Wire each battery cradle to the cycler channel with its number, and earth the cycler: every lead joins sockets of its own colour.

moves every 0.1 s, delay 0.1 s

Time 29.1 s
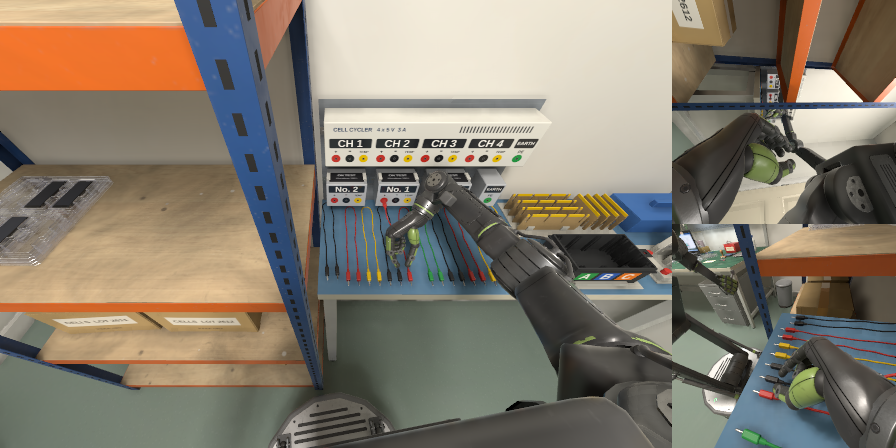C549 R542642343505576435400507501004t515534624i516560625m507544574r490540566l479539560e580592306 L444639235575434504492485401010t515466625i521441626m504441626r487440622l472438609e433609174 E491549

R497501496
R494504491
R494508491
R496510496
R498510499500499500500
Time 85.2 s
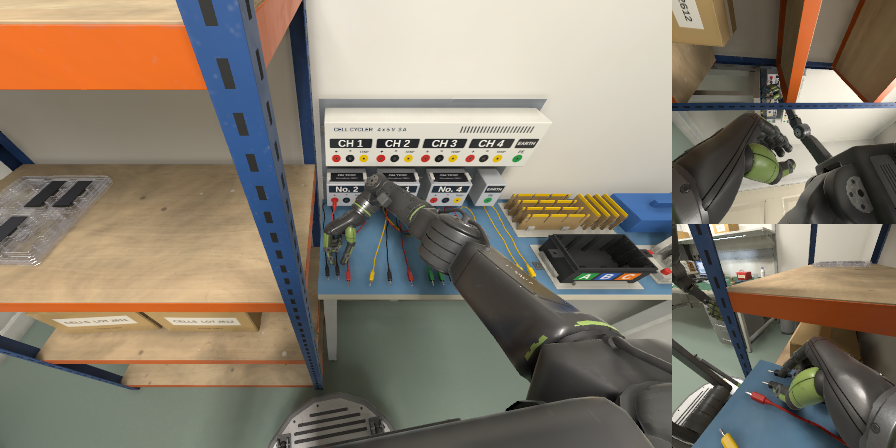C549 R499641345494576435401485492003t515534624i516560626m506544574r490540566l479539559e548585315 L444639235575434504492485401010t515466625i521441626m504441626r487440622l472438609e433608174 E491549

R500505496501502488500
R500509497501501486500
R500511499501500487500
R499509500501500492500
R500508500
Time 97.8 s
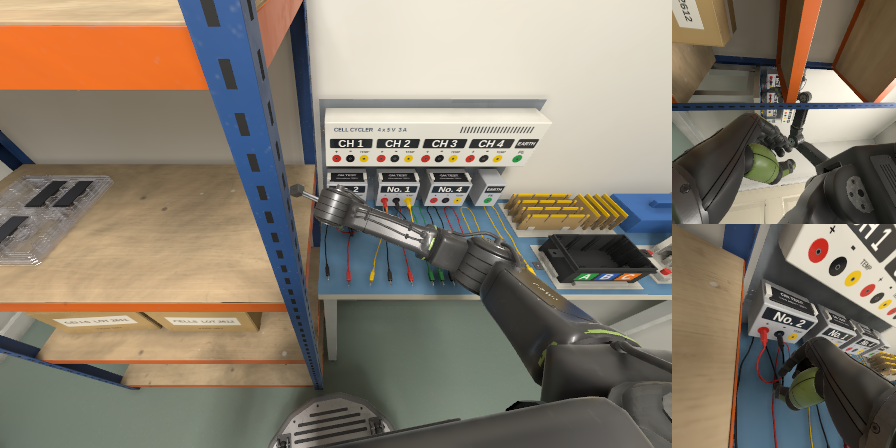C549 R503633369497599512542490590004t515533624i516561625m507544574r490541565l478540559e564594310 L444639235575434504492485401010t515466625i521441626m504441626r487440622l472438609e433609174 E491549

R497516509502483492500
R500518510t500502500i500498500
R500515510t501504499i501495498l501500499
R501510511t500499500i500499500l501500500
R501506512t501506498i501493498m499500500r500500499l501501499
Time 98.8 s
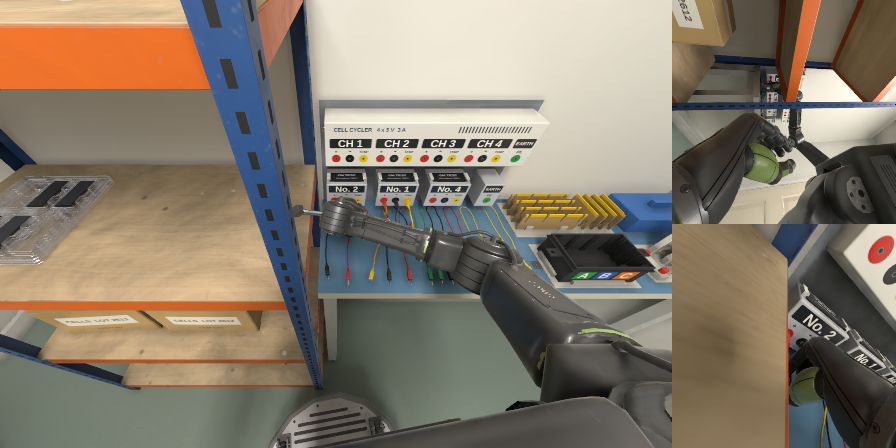C548 R502642379504598517521482596000t515541623i517551624m508539564r490540562l479539556e564594311 L444639236575434504492485401010t515466625i521441626m504441626r487440622l472438609e433609176 E491549

R505502513t500496502m498506512r500501503l500500502
R508500513m498507514
R507497514m498508515r500500502l500500502
R505494515m498509515
R502494515m498511515
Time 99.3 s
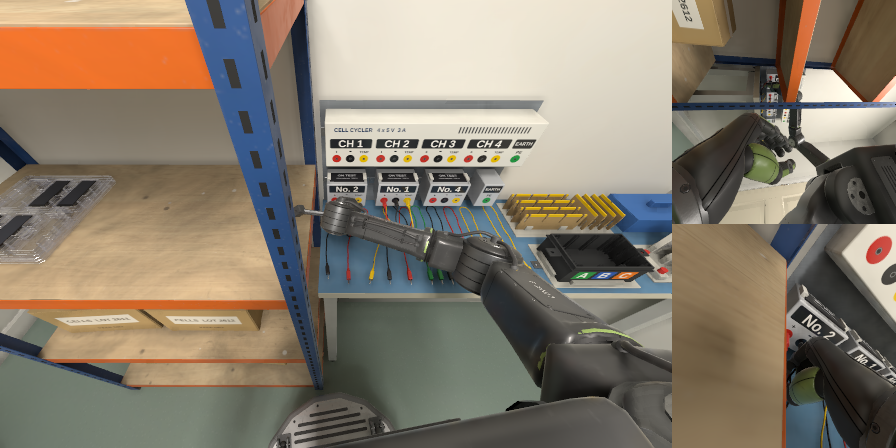C548 R503642381503598519521481596000t515537625i516557626m507538567r490540565l479539559e564594312 L444640237575434504492485401010t515466625i521441626m504441626r487440622l472438609e433609177 E491549

R500497514m499511513
R499499514m499512513
R500502515m499513513
R503503516m498513513
R505503515m497514513
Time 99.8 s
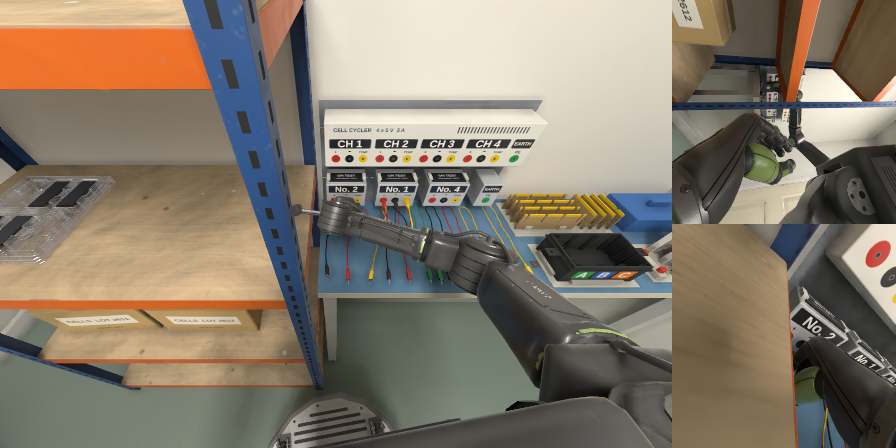C548 R501642381503598519522480596000t515537625i516557626m508539569r490540566l479539560e562594313 L444640237575434504492485401010t515466625i521441626m504441626r487440622l472438609e433609178 E491549

R501502504499500500500t500501500i500499500
hold
R500501508497499500500m499511510
hold
Rt499499500
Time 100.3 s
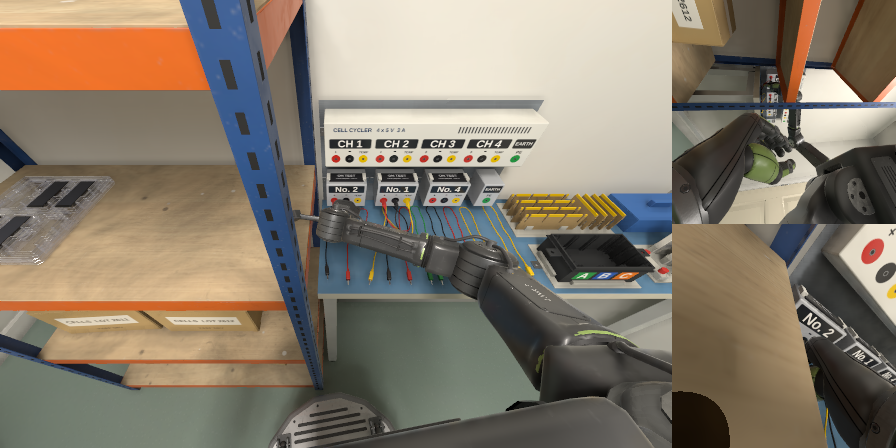C548 R501643378504597522524477594000t515539625i516556626m505544575r490540566l479539560e562595311 L444640237575434504492485401010t515466625i521441626m504441626r487440622l472438609e433609177 E491549

R502499509t499498500
R502498505
R505495500496498500500
R511489493494497500500t500498500m500507505
R518483488493497500500m500505504
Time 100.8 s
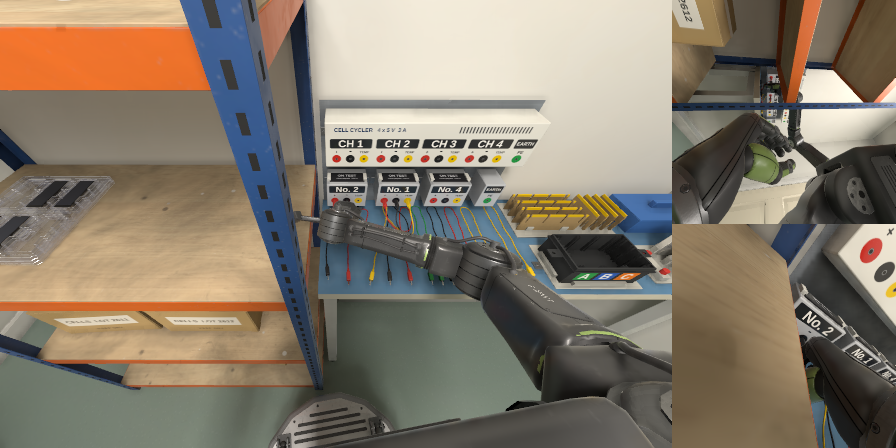C548 R502642375504598520522479595000t515538624i516556626m505548579r490540566l479539560e564596309 L444640236575434504492485401010t515466625i521441626m504441626r487440622l472438609e433609175 E491549

R523478488493498500500m500502502
R521480489494499501500m501496497
R516485493t499498500m501493494e516490501
R509491497t499500500i500501500m501493494
R503496499t500501500m500496496
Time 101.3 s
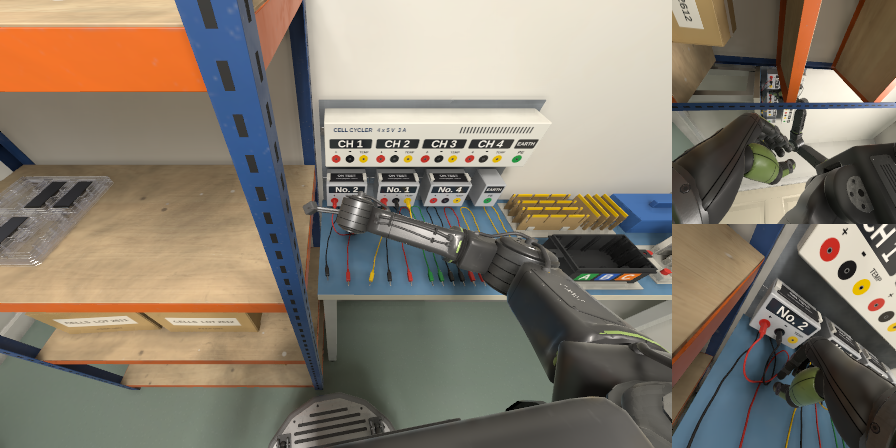C549 R511634370503599513520487597000t515536624i516556626m506547578r490540566l479539560e575592308 L444639235575434504492485401010t515466625i521441626m504441626r487440622l472438609e433609175 E491549

R501499500m500498498
Rm500499499
hold
B500498500
B501489500
B502476500
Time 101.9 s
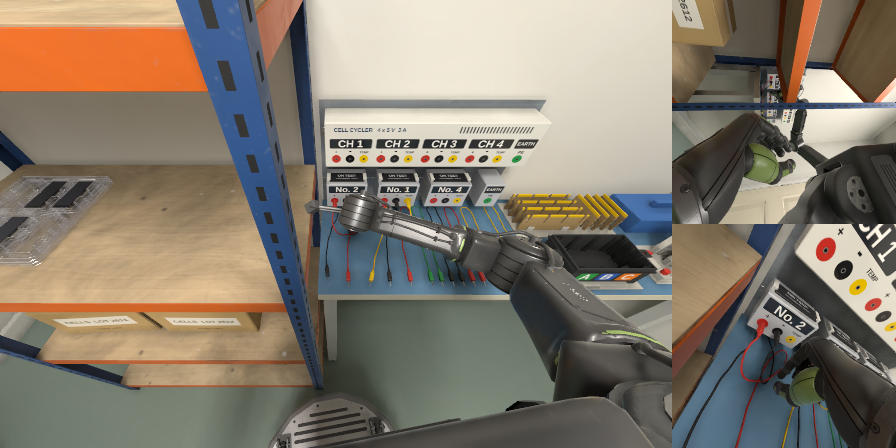C549 R512633369503599512520487597000t515537624i516557626m506544575r490540566l479539560e577591308 L444640235575434504492485401010t515466625i521441626m504441626r487440622l472438609e433609175 E491549

B503462501
B503451501
B504444501
B504442501
B504444502
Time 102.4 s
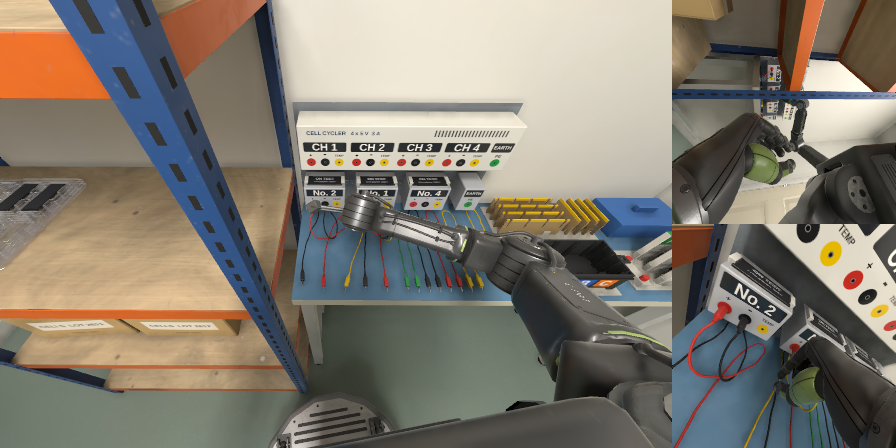C549 R513633370503599512520487597000t515537624i516557626m506544575r490540566l479539560e578591308 L445639236575434504492485401010t515466625i521441626m504441626r487440622l472438609e434609174 E491549

B504450501
B503460501
B502472500
R498499500500500499500 B501486500
hold
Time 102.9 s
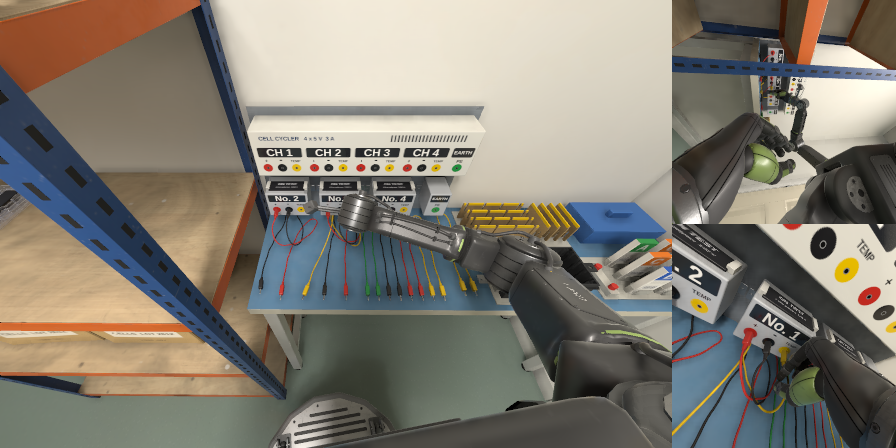C549 R510633369501599512519488597000t515537624i517553625m506543575r490540566l479539560e574591308 L443639235575434504492485401010t515466625i521441626m504441626r487440622l472438609e431609174 E491549

Ri498506501
hold
Ri498507502
Ri498507502
Ri498507502
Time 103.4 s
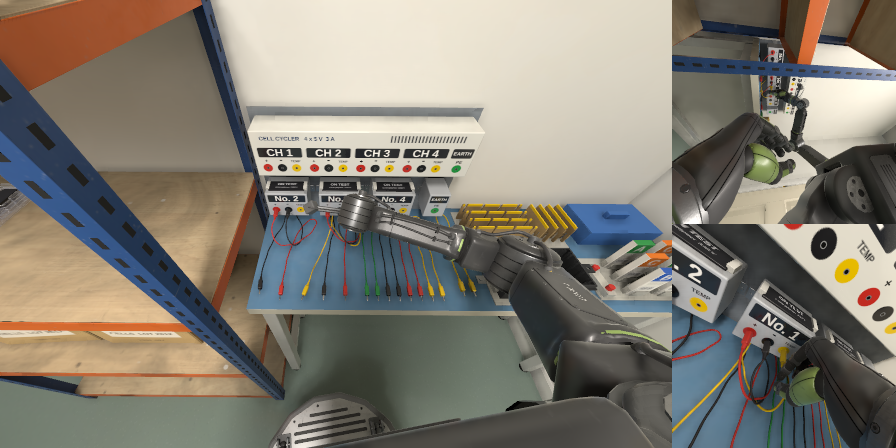C549 R511633369503599512519487597000t515537624i517554625m506543575r490540566l479539560e577591308 L444640236575434504492485401010t515466625i521441626m504441626r487440622l472438609e434609175 E491549

Ri497508502
hold
Ri497508502
R501500500500500500500t500498500i497510501
R503499497500497502500t500496500i497513501
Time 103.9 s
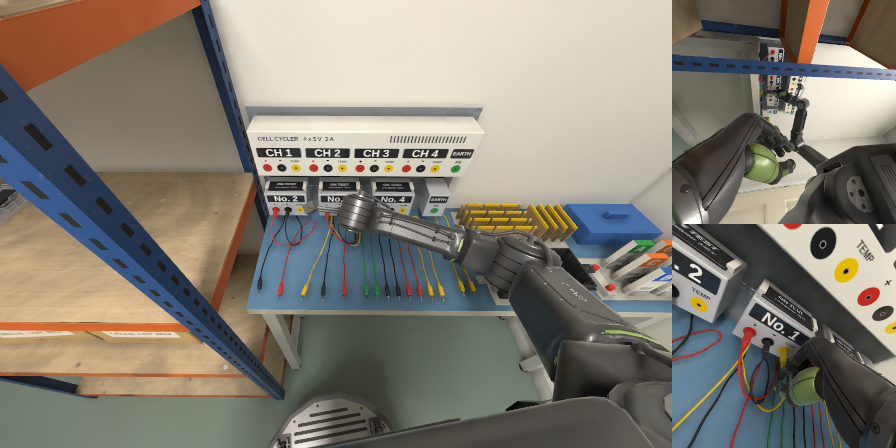C549 R511633369502599512519488597000t515537624i516555626m506543575r490540566l479539560e577591308 L444640235575434504492485401010t515466625i521441626m504441626r487440622l472438609e434609175 E491549

R506498494500492504500i497513500
R514497489496483507500i497511500
R523496483491473510500
R533495478486470511500
R537495476482470511500i498500500
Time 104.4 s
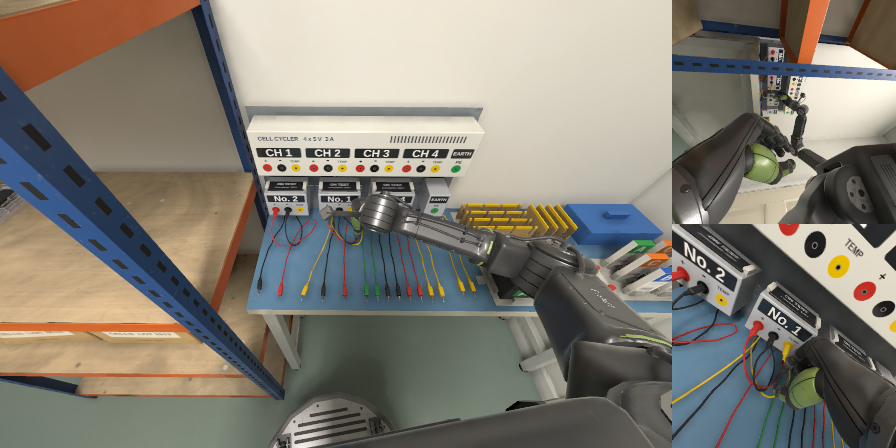C549 R514632364491599505494494600007t515533624i515567626m506544575r490540566l479539560e590588303 L445640235575434504492485401010t515466625i521441626m504441626r487440622l472438609e434609174 E491549

R539494476480470509500i499496500
R542495475479469507500i501493500
R546496473481467507500i501493500
R551498471485465509500
R555501470489464513500
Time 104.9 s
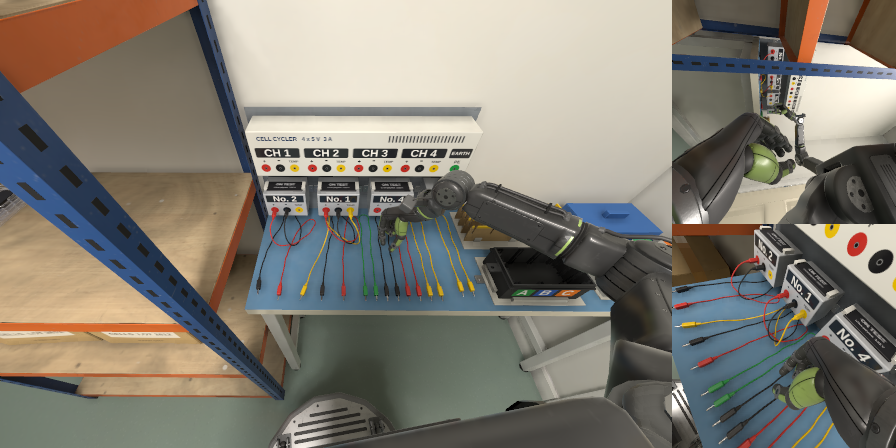C549 R534631349486592464441521578005t515533624i515563626m506543574r490540566l479539560e609576293 L444639235575434504492485401010t515466625i521441626m504441626r487440622l472438609e433609175 E491549

R554505471491463517500
R548510474491463518500
R538515480488463514500
R527518486488467509500
R515519492492479504500
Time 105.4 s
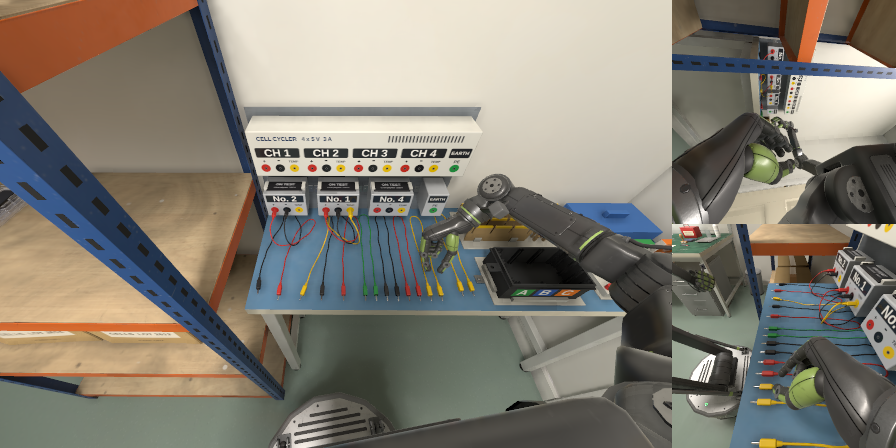C548 R559634335493582444405511528004t515533624i516561626m506543574r490540566l479539560e609579291 L444639236575434504492485401010t515466625i521441626m504441626r487440622l472438609e432609175 E491549

R507517495496491501500
R503509497
hold
hold
hold
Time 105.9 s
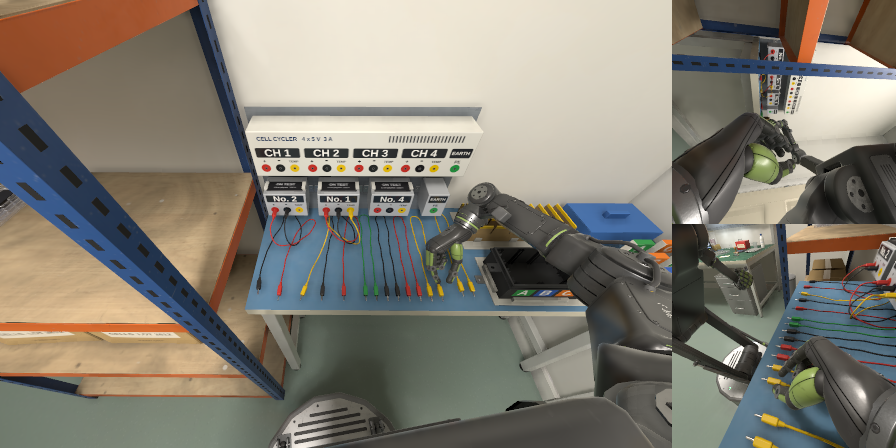C549 R566641331504576435400507502004t515533624i516561626m506543574r490540566l479539560e602583296 L444639235575434504492485401010t515466625i521441626m504441626r487440622l472438609e433609175 E491549

hold
hold
R498499500
R498499501
hold
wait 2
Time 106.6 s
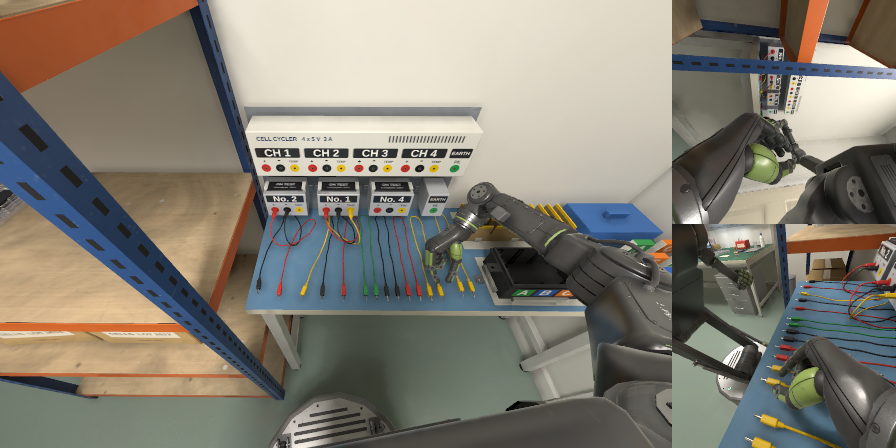C549 R565641332504576435400507502004t515533624i516561626m506543574r490540566l479539560e602583296 L444639235575434504492485401010t515466625i521441626m504441626r487440622l472438609e433609175 E491549

R500502495500499500500
R500505491500498500500
R500509493
R499510498
R499510500
R499508500
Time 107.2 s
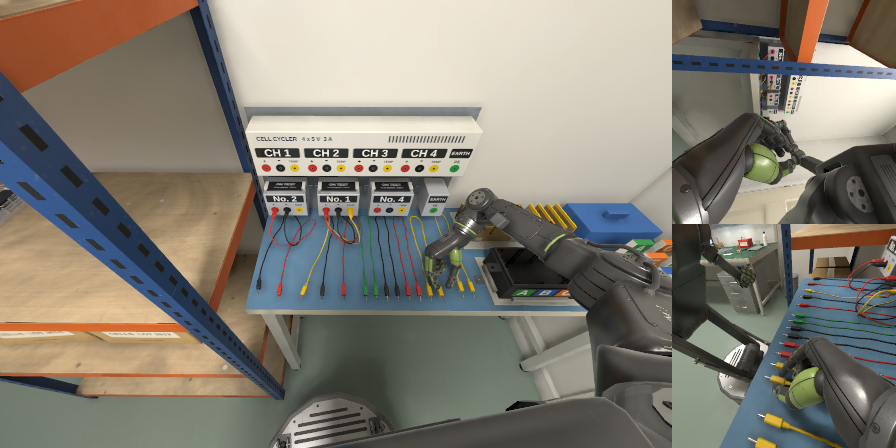C549 R566644329505576436400507500004t515533624i516561626m506543574r490540566l479539560e602585295 L444639235575434504492485401010t515466625i521441626m504441626r487440622l472438609e433609175 E491549

R500505500i500499499
hold
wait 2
Ri499501500
R500500500t500505500i500497500
hold
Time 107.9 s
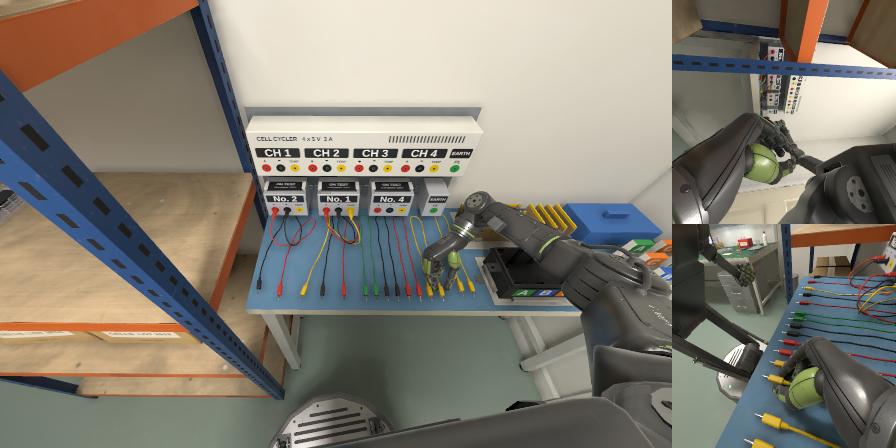C549 R565647329505576436400506500004t515533624i516560625m506544575r490540566l479539560e601586295 L444639235575434504492485401010t515466625i521441626m504441626r487440622l472438609e433609175 E491549

Rt500505500i500496500
Rt500503499i500497499
Rt501511496i502490496m500500497r500500498l500500498
Rt502518493i503483493r500500497
Rt502516494i503485494m500500497l501500497
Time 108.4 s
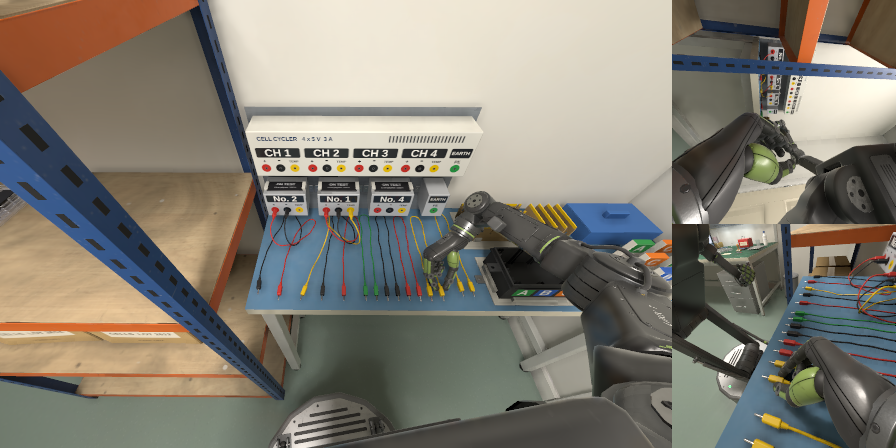C549 R565647329505576436400506500000t515537624i516558625m506544573r490540565l479539559e601586295 L444639235575434504492485401010t515466625i521441626m504441626r487440622l472438609e433609175 E491549

Rt501509497i501491497m500500497r500500497
Rt501507498i501493498m500500497r500500497l501501497
Rm500500497
Rt501509497i501491497m500500497r500500497l500500498
R500498500t501508497i501493497m500500497l500500498
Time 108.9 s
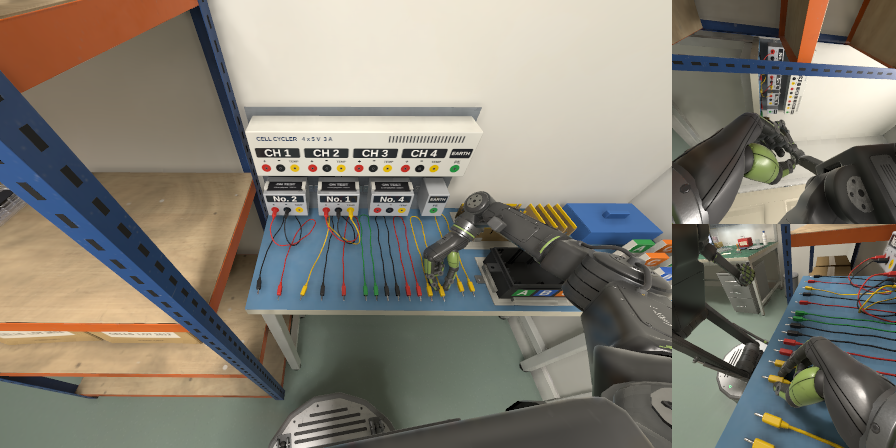C549 R565647329505576436400507500000t515537624i516558625m506544569r491540561l479540555e601586295 L444639235575434504492485401010t515466625i521441626m504441626r487440622l472438609e433609175 E491549

R499492500m500500497r499500497l500500498
R499484501500502500500m500500497l500501498
R499479501500512500500m500500497r500501498
R499477502500524500500
R499478501500532499500i501491498m500501498l500501499
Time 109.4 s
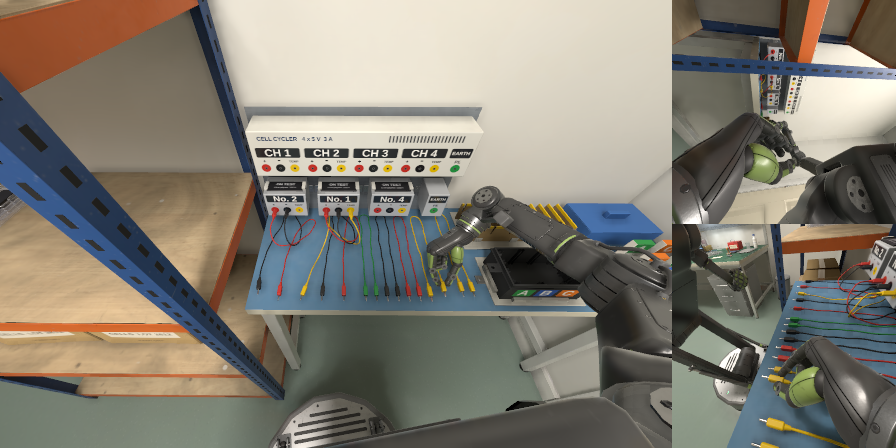C549 R565642329500576435401507507000t515537624i516559625m506544564r490540558l479540552e605583293 L444639235575434504492485401010t515466625i521441626m504441626r487440622l472438609e433609174 E491549

R498479502500535499500r499501499
R497481503498536496500t501510497i501489497
R495482504496535494500t501512496i502487495r499502499e525471472
R493483504494535493500t501510497i501489496
R492484505493535493500t501507498i501492497
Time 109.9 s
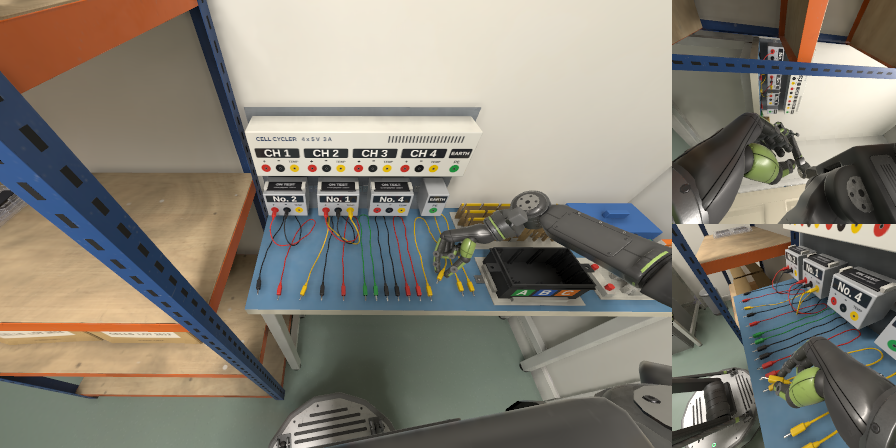C549 R562630332464576445428515568000t515537624i516558625m506545562r490542556l478541551e621573276 L444640235575434504492485401010t515466625i521441626m504441626r487440622l472438609e432609175 E491549

R491485505492535494500
R490486506491535496500t501508497
R490487507491534497500
R490488507492531498500
R491490506494524499500t501508498
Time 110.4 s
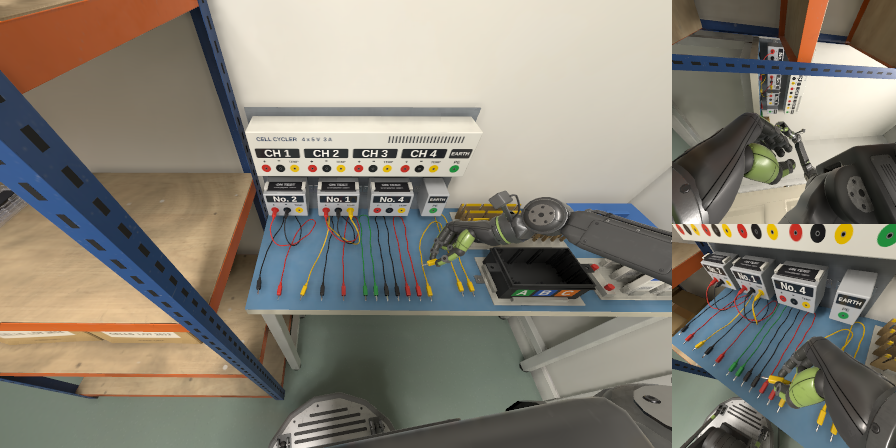C548 R557623335442573464482532593000t515537624i516558625m506545562r490543556l478541551e627561267 L444640236575434504492485401010t515466625i521441626m504441626r487440622l472438609e433609175 E491549

R493494504495516500500t501507498
R496498502497508500500
hold
hold
B500501500
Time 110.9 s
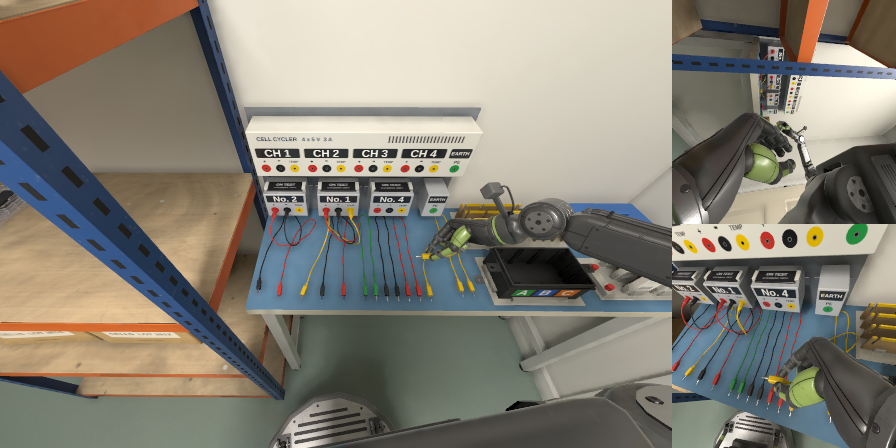C549 R555621337435571472501537593000t515537624i516558625m506545562r490543556l478541551e628559266 L444640235575434504492485401010t515466625i521441626m504441626r487440622l472438609e433609175 E491549

B500507500
R499499501 B499520500
B498534500
B498546501
B497555501
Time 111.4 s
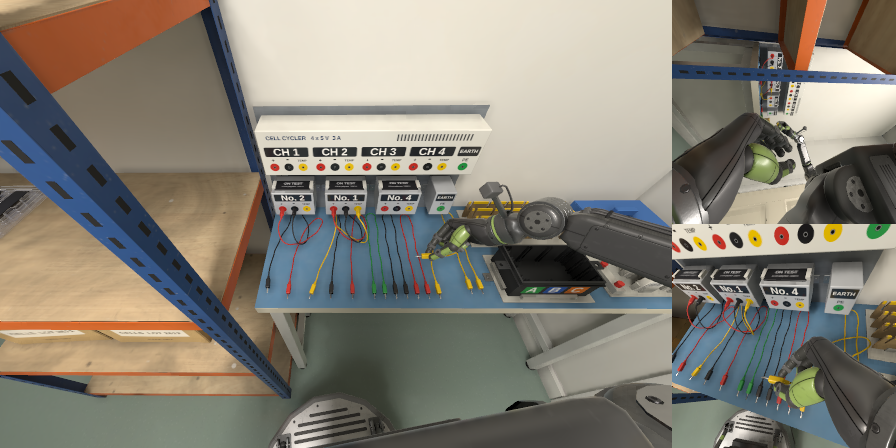C549 R553621336435571472501538593000t515537624i516558625m506545562r490543556l478541551e627559266 L442639235575434504493485401010t515466625i521441626m504441626r487440622l472438609e432609175 E491549

B497560500
B497560500
B498556500
B498550500
B498540500
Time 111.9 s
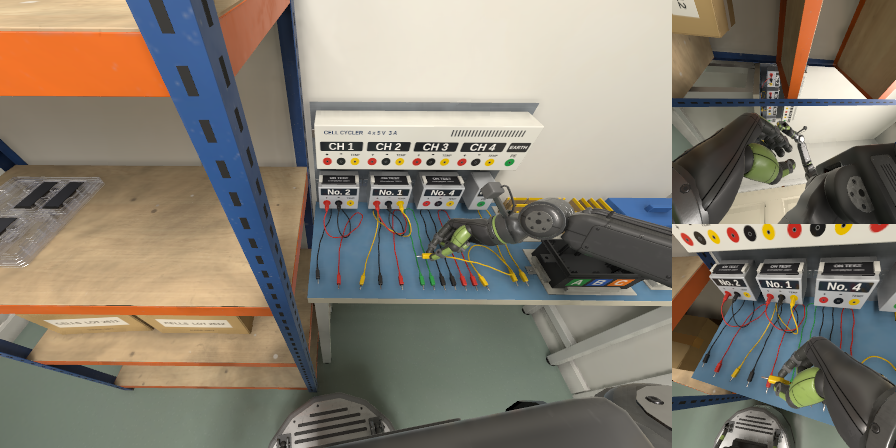C548 R555621337436571472501537593000t515537624i516558625m506545562r490543556l478541551e629559266 L444640236575434504492485401010t515466625i521441626m504441626r487440622l472438609e434609175 E491549

B498528500
B499514500
hold
hold
hold
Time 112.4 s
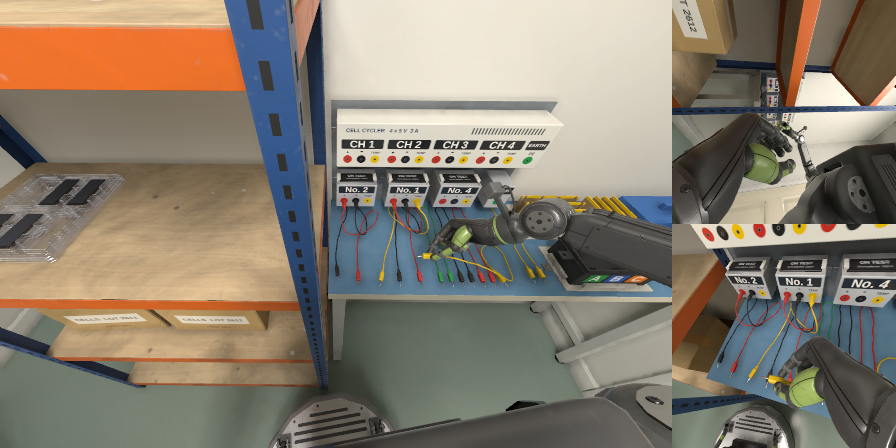C548 R556621337435571472501537593000t515537624i516558625m506545562r490543556l478541551e628559266 L445640236575434504492485401010t515466625i521441626m504441626r487440622l472438609e434609175 E491549

hold
hold
hold
hold
hold
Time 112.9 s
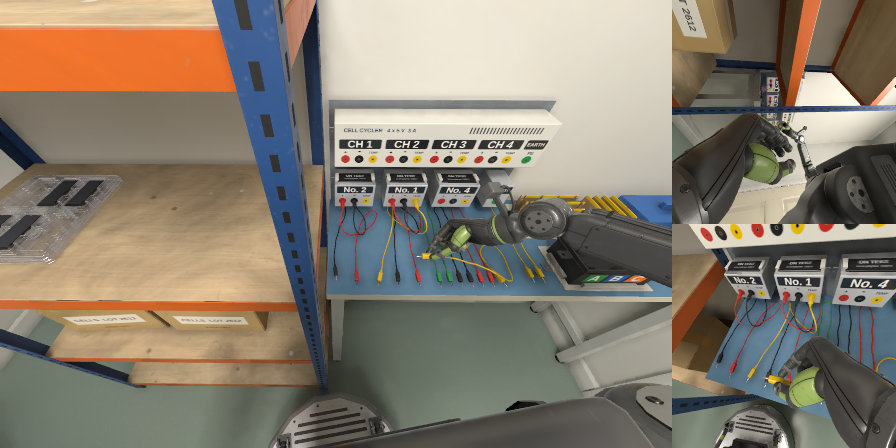C548 R555621337435571472501537593000t515537624i516558625m506545562r490543556l478541551e628559266 L444640236575434504492485401010t515466625i521441626m504441626r487440622l472438609e433609175 E491549

R494501505500505500500
R486503510501512500500
R478505515502518499500
R472505518504522498500
R469505521504526499500t502509498i502491497e486533519
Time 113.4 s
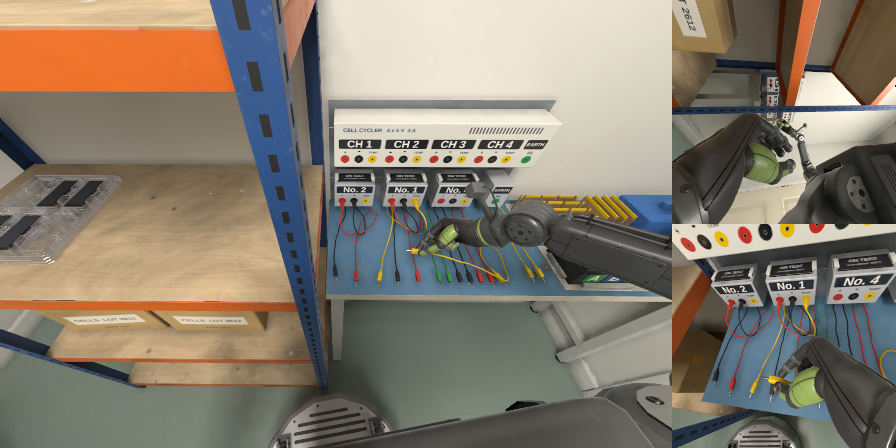C548 R548623342432572486519536591000t515537624i516558625m506545562r490543556l478541551e626562269 L444640236575434504492485401010t515466625i521441626m504441626r487440622l472438609e433609175 E491549

R467507526502532500500t502511497i502489496
R468508530499537502500t501509498i501491497
R470506532494538506500t501510497i501489496
R474507531489536510500t502512496i502487495
R478508528487534515500t502510496i502489496
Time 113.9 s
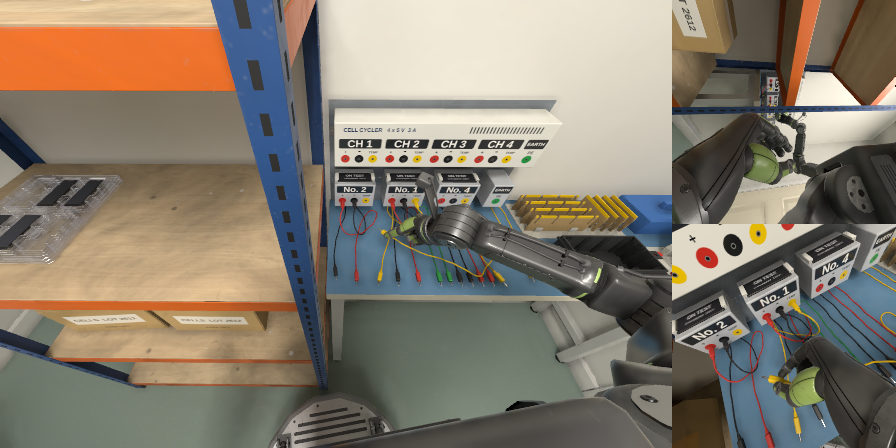C549 R532626357432569525565542563000t515537624i516558625m506545562r490543556l478541551e613584283 L444639235575434504492485401010t515466625i521441626m504441626r487440622l472438609e433609175 E491549

R482508526488533519500t502512495i502487495
R486507524491532521500t502514495i503485494
R488507524493531522500t502516494i503483493
R490507524496529520500t502518494i503482493e467528500
R492506524498525516500e461532496
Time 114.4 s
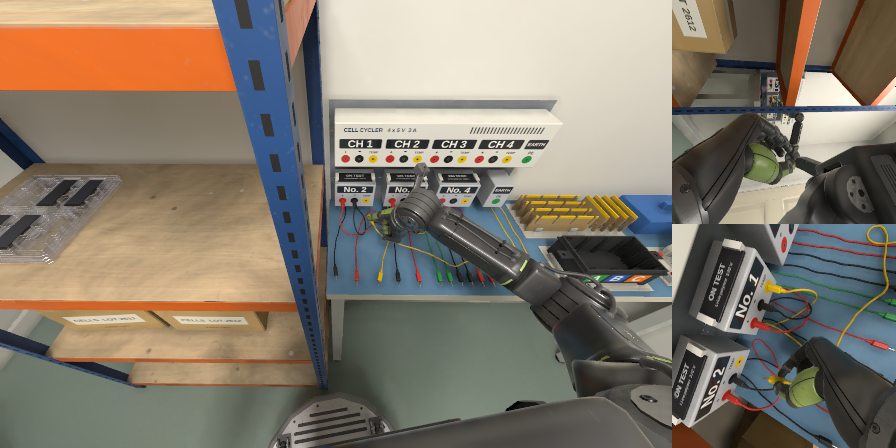C549 R524630372433551554565575512000t515537624i516557625m506545562r490543556l478541551e594598291 L444639235575434504492485401010t515466625i521441626m504441626r487440622l472438609e433609175 E491549

R495505522499515509500t502518493i503483493e466523497
R498503518t502519493i503482493e477511501
R500501510t502515495i503485495
R500500503t501509497i501491497
Rt501508498 L500499500
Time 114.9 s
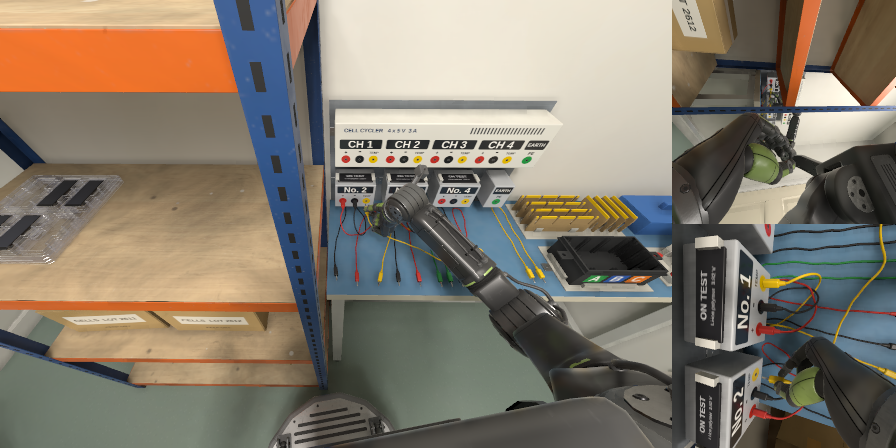C549 R523632381438544565557582499000t515538624i516558625m506545562r490543556l478541551e581608291 L444640235575434504492485401010t515466625i521441626m504441626r487440622l472438609e433609175 E491549

Ri501491497
hold
hold
R501500502
R503500505e495503500
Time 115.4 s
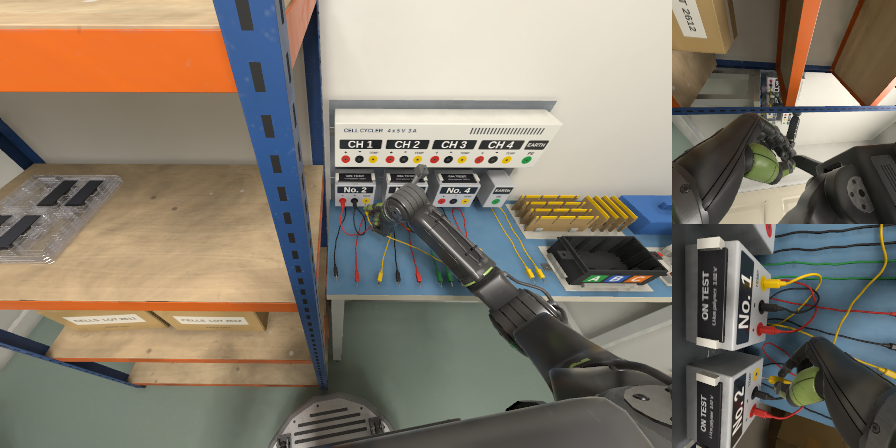C549 R523632381438544565558582499000t515537624i516558625m506545562r490543556l478541551e580608291 L444640235575434504492485401010t515466625i521441626m504441626r487440622l472438609e433609175 E491549

R503499506e492505499
R501500504e492505499
R500500503
R500500504
R500499506
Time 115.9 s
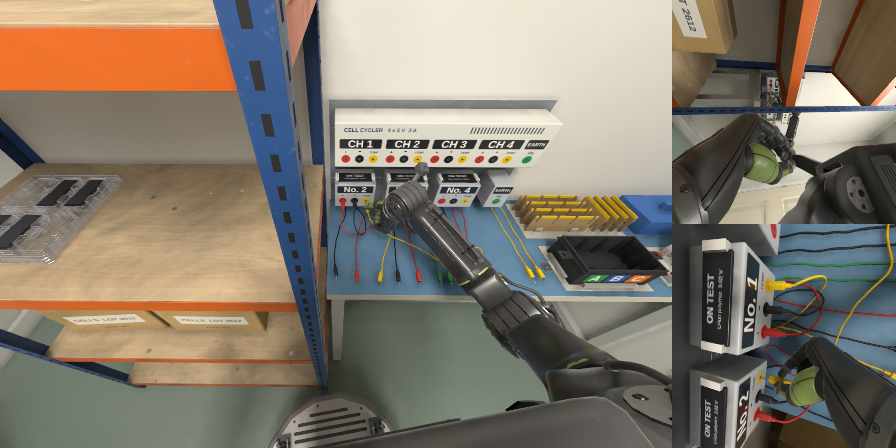C549 R524632383438544565558582499000t515537624i516558625m506545562r490543556l478541551e578609291 L444640235575434504492485401010t515466625i521441626m504441626r487440622l472438609e433609175 E491549

R500499506
R500499504
Rt502510497i501489497
Rt503512496i502487496
Rt503514495i503485495
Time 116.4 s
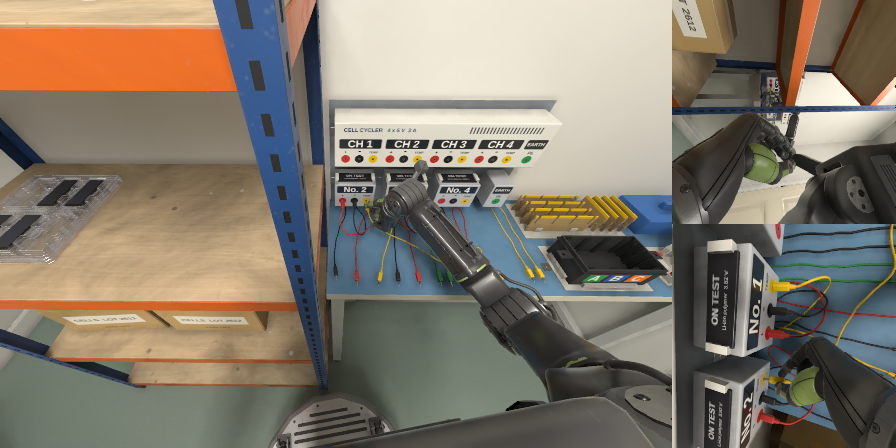C548 R524632385438544565558582499000t513537624i516559625m506545562r490543556l478541551e577609292 L444640236575434504492485401010t515466625i521441626m504441626r487440622l472438609e433609175 E491549

Rt503517494i503482493
R498498503498502500500t505524489i505474488
R497497505494505500500t505526488i505472486
R497497507491507501500t505526488
R497497509491507501500
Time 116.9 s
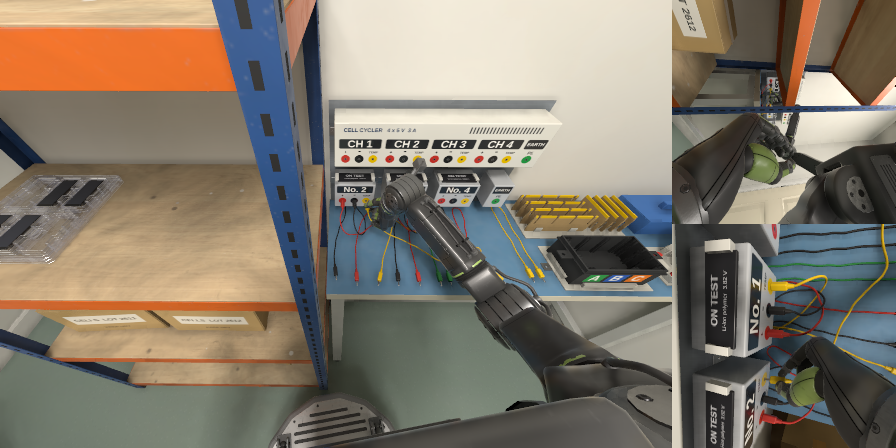C548 R523632386441548565557581492000t512539623i516558626m506545562r490543556l478541551e575608294 L444640236575434504492485401010t515466625i521441626m504441626r487440622l472438609e433609175 E491549

R496497511491507500500
R496497512491507500500
R496498512492507500500t509524489
R496499511493506500500
R496499509495503500500t514523490
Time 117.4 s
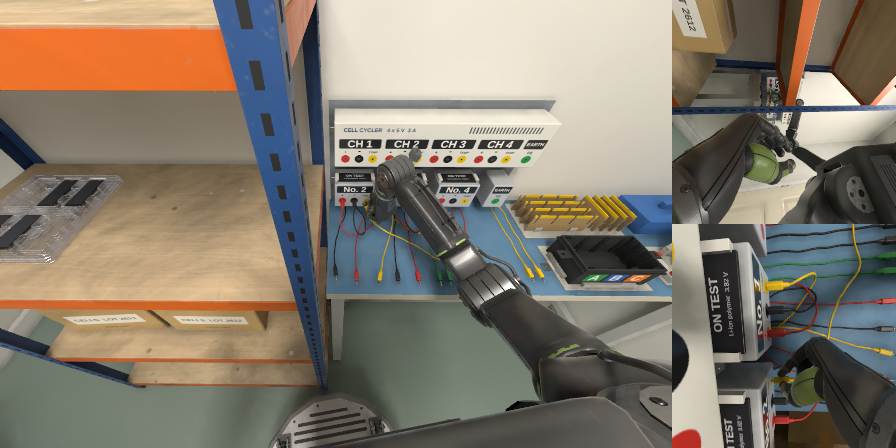C548 R523631389448558563555579473000t507541622i517558625m506545562r490543556l478541551e567604302 L444640236575434504492485401010t515466625i521441626m504441626r487440622l472438609e433609175 E491549

R498498508
R499497508
R500497507
R499497506t515523490
R498497506
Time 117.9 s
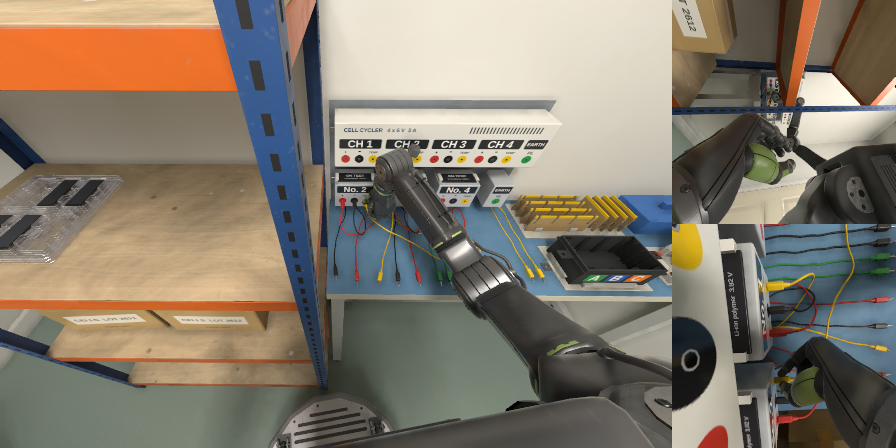C548 R523631390450561561555577467000t507541622i517558625m506545562r490543556l478541551e564601304 L444640236575434504492485401010t515466625i521441626m504441626r487440622l472438609e433609175 E491549

R497498506
R496499506t516523490i505472487
hold
hold
R498500503t511516495i503481493
R500500501t503504499i501495499
